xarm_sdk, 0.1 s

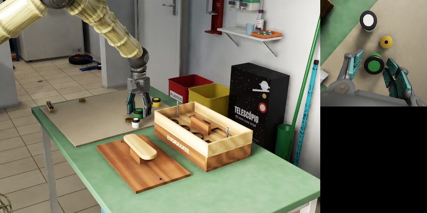R 800 -189 37, -1 -1 -100, -62 78 0, 64. Camera 291 -1533 633, 38 85 -37, 91 -41 0
arm.set_servo_cartesian([800.3, -189.2, 36.8, -179.8, -0.7, -141.6])
arm.set_gripper_position(489)

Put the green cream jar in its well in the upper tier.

arm.set_servo_cartesian([800.5, -189.5, 37.4, -179.8, -0.7, -141.6])
arm.set_gripper_position(299)
